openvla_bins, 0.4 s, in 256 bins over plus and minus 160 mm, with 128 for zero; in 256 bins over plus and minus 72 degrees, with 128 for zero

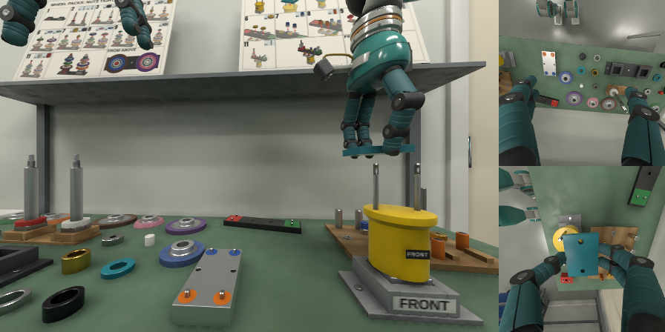R 182 -29 241, 1 100 0, 8 0 100, 43, tips 0 -30 145, 12 30 146, -12 30 146. L -203 -159 195, 0 100 1, -100 0 3, 126, tips 0 75 145, 12 -74 147, -12 -74 147. Base. Head 2 0. Camera 161, 0 -100 0

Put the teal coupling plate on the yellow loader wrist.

128 129 124 128 128 128 57 128 128 128 128 128 128 128 128 128 128 128 128 128 128 128 255 128 128 128 128 128 128 128 128 128 128 128 128 128 128
